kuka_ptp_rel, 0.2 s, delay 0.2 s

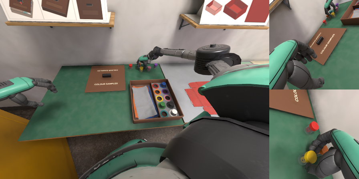R joints 78 55 -98 53 124 -31 -51, 621 -433 46, 9 -7 -99, 88 46 5, 30, tips 15 23 124, 24 68 126, 6 69 125, -10 40 66, -21 39 60. L joints 31 64 -25 121 -93 56 160, 455 163 227, 13 -20 -97, -54 81 -24, 50, tips 15 -14 124, 21 -79 126, 4 -79 125, -13 -79 122, -28 -82 109. Torso joints 272. Base. Head -30 48. Camera 108 -39 558, 51 -33 -80, -50 -87 5

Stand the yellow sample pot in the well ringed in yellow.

R: GRIP(12.4)
R: SET_thumb({thumb_x 0.0, thumb_y -4.3, thumb_z 0.1})
R: SET_index({index_x -0.9, index_y 3.9, index_z 0.2})
R: SET_middle({middle_x 0.0, middle_y -3.0, middle_z 0.1})
L: GRIP(50.4)
